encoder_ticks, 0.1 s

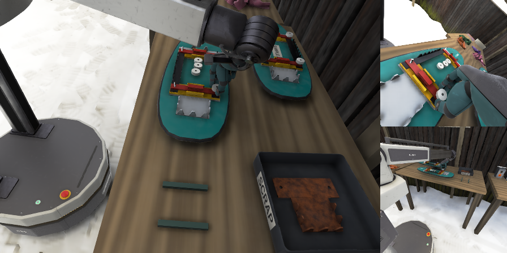R joints 14 85 311 32 -103 -117, 770 -85 920, 0 0 -100, -26 97 0, 24, tips 15 27 122, 24 67 123, 6 67 123, -9 32 78, -18 32 70. Torso joints 692. Base. Camera 705 -640 1338, 1 68 -73, 99 10 10
2205,3013,311,2418,878,721,24,15,27,122,24,67,123,6,67,123,-9,32,78,-18,32,70,692,0,0,2048

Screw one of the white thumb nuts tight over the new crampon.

2206,3013,311,2418,879,720,7,15,31,122,24,61,123,6,62,123,-9,32,78,-18,32,70,692,0,0,2048
